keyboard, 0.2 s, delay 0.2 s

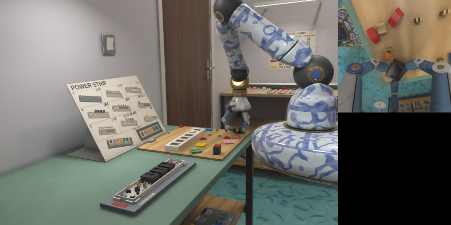R 289 327 1245, 0 100 0, -30 0 95, 43, tips 0 -24 133, 28 16 133, -28 16 133. Base. Camera 348, -1 19 98, 100 4 0

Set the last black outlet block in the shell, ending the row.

> x3 thumb 0 1 0
